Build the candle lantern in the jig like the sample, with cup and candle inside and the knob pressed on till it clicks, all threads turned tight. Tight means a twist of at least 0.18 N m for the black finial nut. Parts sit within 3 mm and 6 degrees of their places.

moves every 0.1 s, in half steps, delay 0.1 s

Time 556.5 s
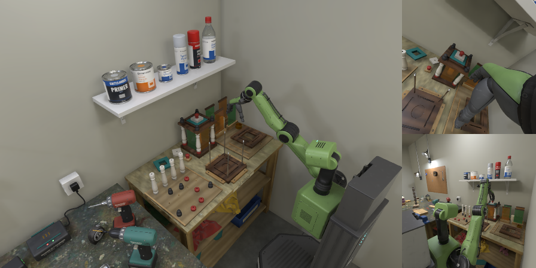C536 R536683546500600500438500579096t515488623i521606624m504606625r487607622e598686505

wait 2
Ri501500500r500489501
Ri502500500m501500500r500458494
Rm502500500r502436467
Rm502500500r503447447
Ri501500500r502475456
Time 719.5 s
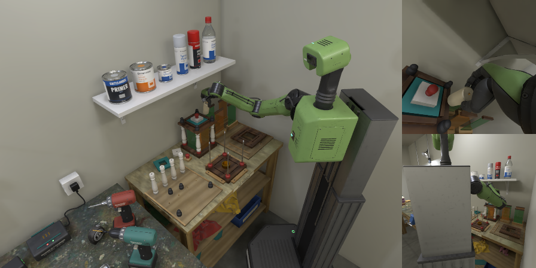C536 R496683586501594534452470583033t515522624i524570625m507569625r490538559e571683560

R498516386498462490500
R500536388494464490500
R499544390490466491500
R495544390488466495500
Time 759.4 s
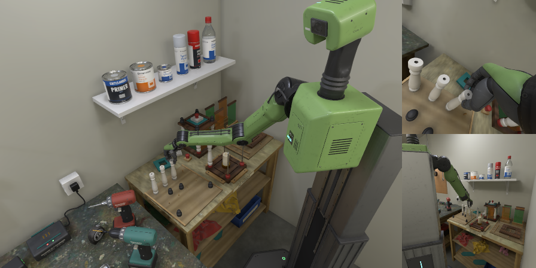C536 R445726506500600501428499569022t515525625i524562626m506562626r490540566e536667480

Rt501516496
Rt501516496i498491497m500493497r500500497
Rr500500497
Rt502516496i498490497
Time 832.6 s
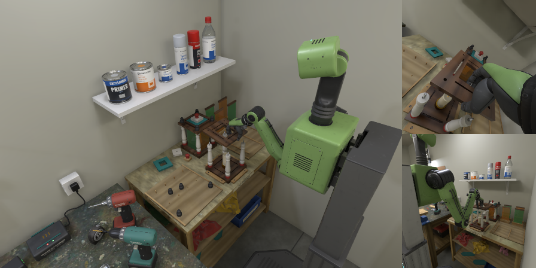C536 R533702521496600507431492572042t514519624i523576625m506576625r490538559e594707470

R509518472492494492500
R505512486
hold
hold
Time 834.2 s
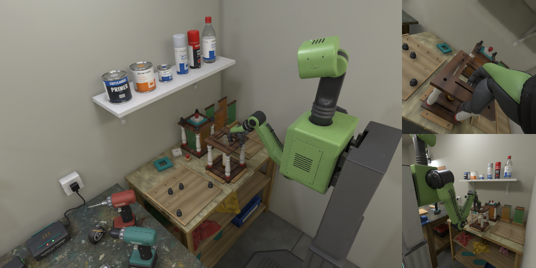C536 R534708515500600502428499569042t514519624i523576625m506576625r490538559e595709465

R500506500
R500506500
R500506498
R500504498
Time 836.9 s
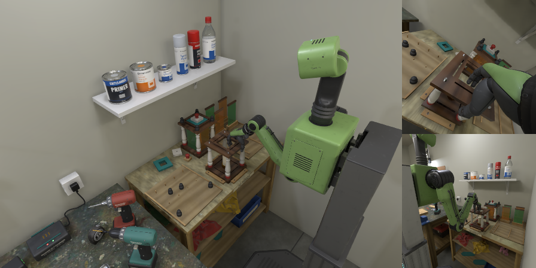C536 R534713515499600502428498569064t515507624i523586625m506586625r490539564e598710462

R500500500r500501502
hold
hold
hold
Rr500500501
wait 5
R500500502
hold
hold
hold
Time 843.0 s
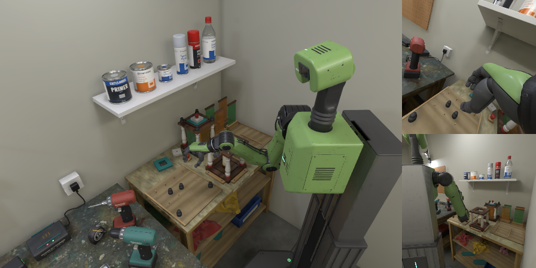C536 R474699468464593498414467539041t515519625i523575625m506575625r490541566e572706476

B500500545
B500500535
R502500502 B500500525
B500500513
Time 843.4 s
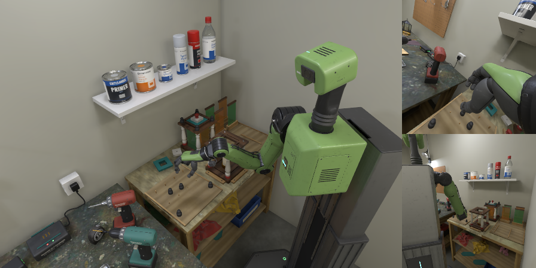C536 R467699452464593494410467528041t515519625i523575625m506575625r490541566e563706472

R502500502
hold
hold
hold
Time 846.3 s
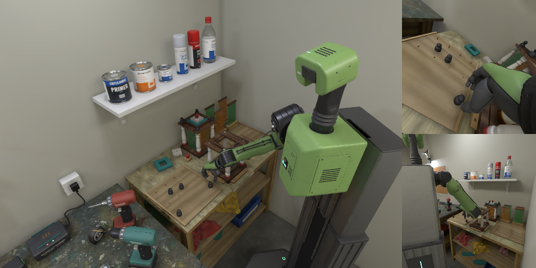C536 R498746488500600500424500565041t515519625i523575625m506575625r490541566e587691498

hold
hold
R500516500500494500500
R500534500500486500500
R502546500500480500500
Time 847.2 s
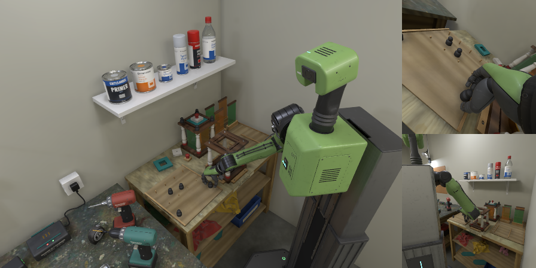C536 R498758488500600500415500552041t515519625i523575625m506575625r490541566e589693495

hold
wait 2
Rt500506500i500496500m500495500
hold
Rt500506500i500496500m500495500
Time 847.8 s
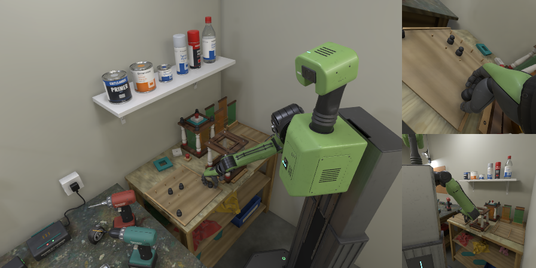C536 R498759488500600500415500552040t515520625i523574625m506574625r490541566e589693494

Rt500505500i500496500m500495500
Rt500505500i500496500m500495500
Rt500505500i500496500m500495500
Rt500505500i500496500m500495500
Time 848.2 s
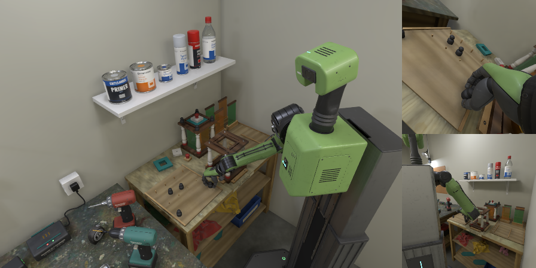C536 R498759488500600500415500552026t515527625i523569625m506567625r490541566e589693494

Rt500502500i500496500m500498500
Rt500499500m500501500
Rt500503499i500501500m500499499
Rt500509498i500499500m500496499r500500499
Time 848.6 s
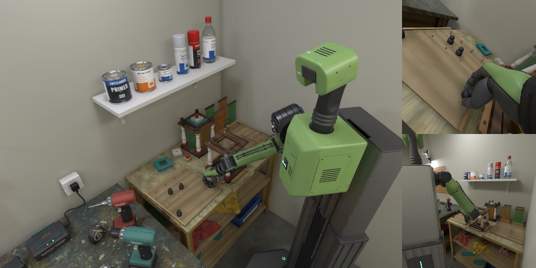C536 R498759488500600500415500552022t515528625i523565625m506566626r490541566e589693494

Rt501514496i500496499m500493498r500500497
Rt501514496i499494498
Rm500492497r500500497
Rr500500497
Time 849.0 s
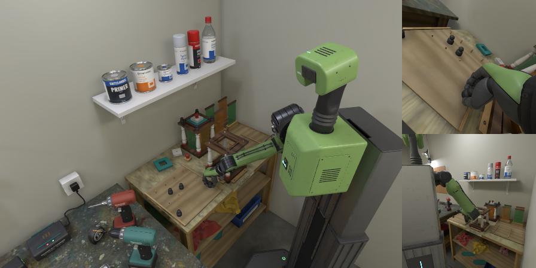C536 R498759488500600500415500552019t516531624i524565625m506565626r490541563e589693494

hold
Rt500513496r500500497
Rr500498499
hold
Rr500498499
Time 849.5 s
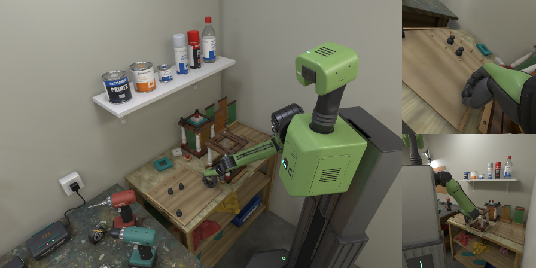C536 R498759488500600500415500552019t516531624i523565625m506565625r490539560e589693494

Rm500493498r500498499
Rr500499499
hold
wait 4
R500488498500504500500
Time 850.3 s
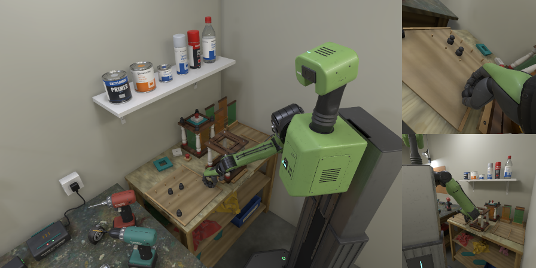C536 R498759488500600500415500552019t515531624i523565625m507565626r490538559e589693494

R500474498500508500500
R500458500500514500500
R500450500500520500500
R500454500500520500500
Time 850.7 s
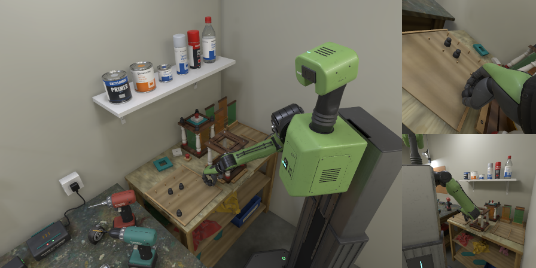C536 R498752488500600500419500558019t515531624i523565625m507565626r490538559e588692497

R500464500500516500500
R500480500
hold
hold
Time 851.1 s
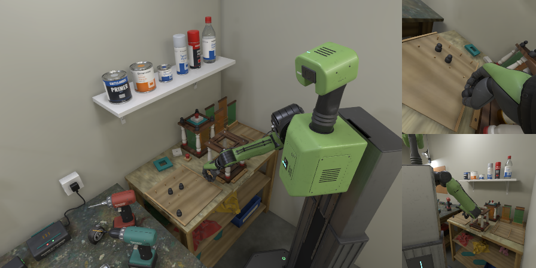C536 R498746488500600500425500566019t515531624i523565625m507565626r490538559e587691498

hold
hold
R481502489500496500500
R463502476500492498500
R438500459498486498500
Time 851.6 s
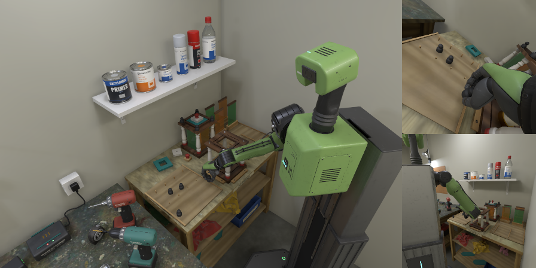C536 R494746486500600500423500564019t515531624i523565625m507565626r490538559e584694494

R421496444498480500500
R413490434498476500500
R412484428498474500500
R414478424496474502500
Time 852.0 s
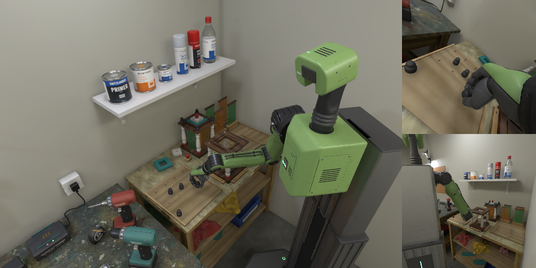C536 R479745475501600499415502552019t515531624i523565625m507565626r490538559e574702483

R418474422496472504500
R422470422498472504500
R424464422498472504500
R428458419498472504500
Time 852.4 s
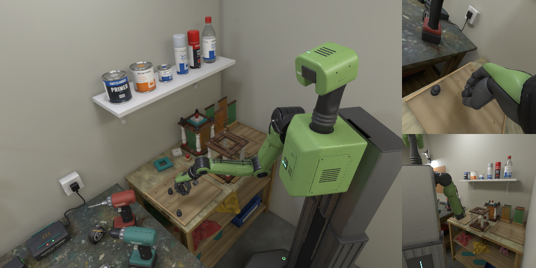C536 R462739459500600497406501534019t515531624i523565625m507565626r490538559e558707468

R432454417500472506500
R438452421500472508500
R444452425500474508500
R457460440500480506500
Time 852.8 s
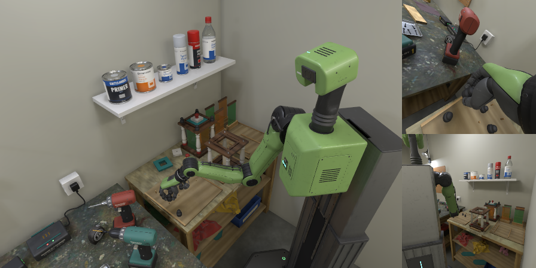C536 R447730442496600496401497514019t515531624i523565625m507565626r490538559e544706454

R472470457500486504500
R487484477500492502500
hold
R500500500
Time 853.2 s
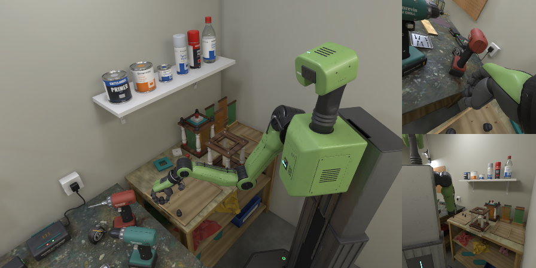C536 R442724435494600496400494505019t515531624i523565625m507565626r490538559e537704447

hold
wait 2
R500496500
R500484500e502486500
R500468500e502468500
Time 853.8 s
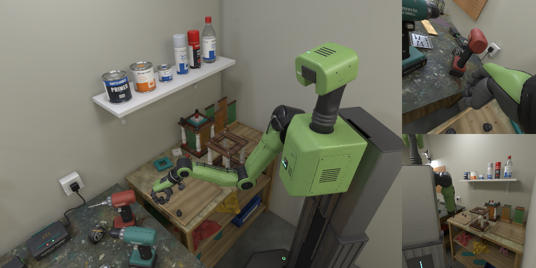C536 R442724435494600496400494505019t515531624i523565625m507565626r490538559e537704447

R500454500e500456500
R500446500e498454500
R500446500e498454500
R500454500e500456500
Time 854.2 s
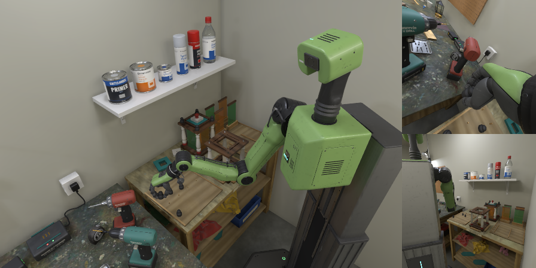C536 R442712435494600496400494505019t515531624i523565625m507565626r490538559e536693447

R500458500e502458500
R500460500e502458500
R500458500e502458500
R500462500e504458500
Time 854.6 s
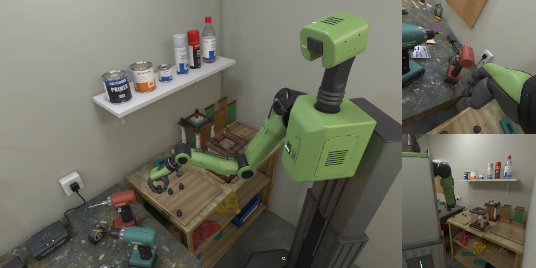C536 R442705435494600496400494505019t515531624i523565625m507565626r490538559e536686447

R500474500e506464500
hold
hold
hold
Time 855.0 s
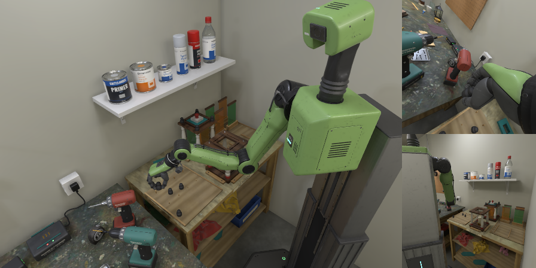C536 R442700435494600496400494505019t515531624i523565625m507565626r490538559e537679447

hold
hold
B500500499
B500500493
B500500481
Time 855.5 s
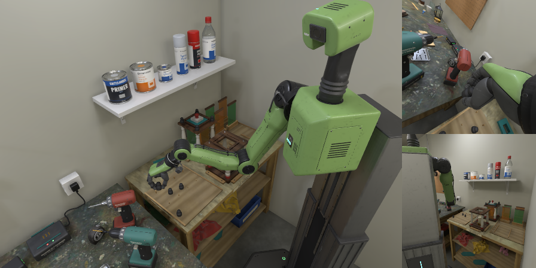C536 R442700435494600496400494505019t515531624i523565625m507565626r490538559e537679447

B500500467
R502498502 B500500456
B500500446
R502500502 B500500437
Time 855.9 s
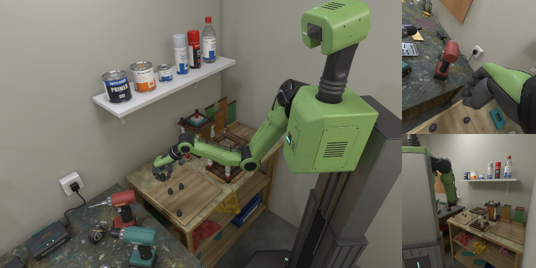C536 R446700450494600497401494515019t515531624i523565625m507565626r490538559e541679451

B500500430
B500500425
B500500422
B500500420
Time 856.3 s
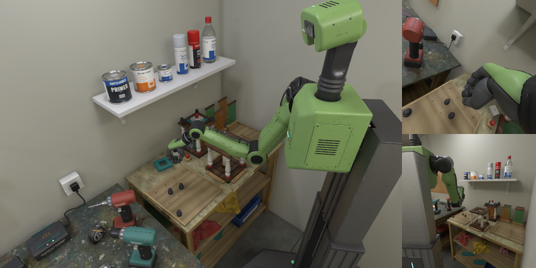C536 R459700481493600498407494535019t515531624i523565625m507565626r490538559e551680461

B500500421
B500500423
B500500428
B500500434
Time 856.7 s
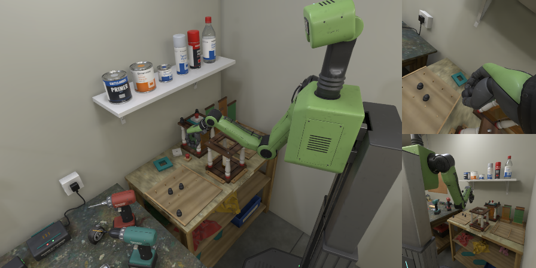C536 R480700510493600500417494556019t515531624i523565625m507565626r490538559e566680470

B500500442
B500500452
B500500463
B500500475
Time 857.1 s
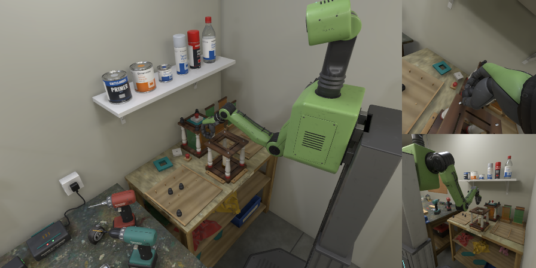C536 R499700527493600501427494568019t515531624i523565625m507565626r490538559e578680474

R498500500 B500500487
R498500498
hold
hold
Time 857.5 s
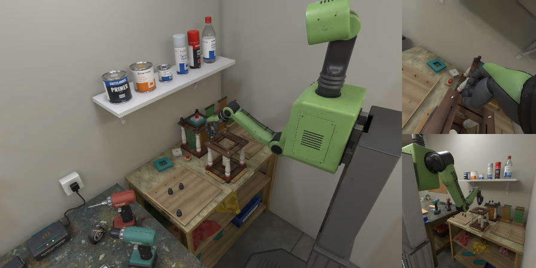C536 R503700530493600501430494571019t515531624i523565625m507565626r490538559e581680475

hold
hold
R492506490500492496500
R483512483500486492500
R479516477500482490500
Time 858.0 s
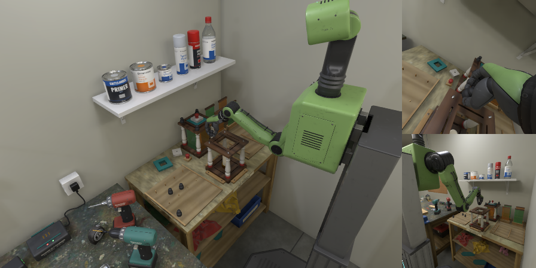C536 R502701529494600501428495569019t515531624i523565625m507565626r490538559e580679474

R481514477500482490500
R487508485
R496502494
hold
